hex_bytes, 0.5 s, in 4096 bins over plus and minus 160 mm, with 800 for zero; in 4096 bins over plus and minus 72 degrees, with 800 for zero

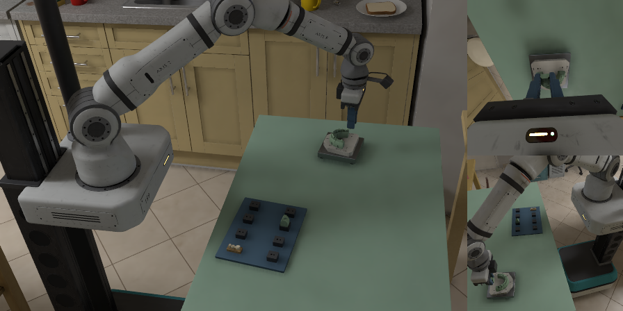R 269 868 1291, 0 100 0, -37 0 -93, 17. Base. Camera 968, -5 60 80, 100 8 0

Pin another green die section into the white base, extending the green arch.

8167648478087FF805FFF800800800
